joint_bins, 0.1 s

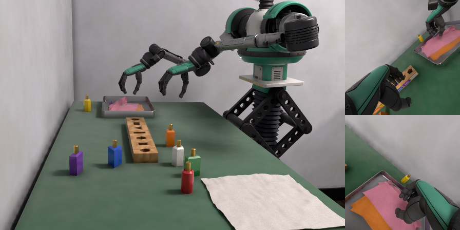R joints 44 19 -40 88 15 -71 36, 615 -91 96, 10 1 -99, 99 6 10, 28, tips 15 25 124, 21 68 125, 4 68 126, -12 69 122, -28 71 109. L joints 82 72 -93 127 39 -53 63, 474 195 143, 13 -3 -99, -97 18 -13, 50, tips 15 -14 124, 21 -79 125, 4 -80 126, -12 -80 121, -27 -81 109. Torso joints 289. Base. Camera 738 1426 370, -21 -95 -24, -98 20 5

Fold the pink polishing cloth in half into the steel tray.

132 122 126 122 127 124 128 76 128 128 128 128 128 128 128 128 128 128 128 128 128 128 128 128 139 128 134 132 131 122 134 128 128 128 128 128 128 128 128 128 128 128 128 128 128 128 128 128 128 128
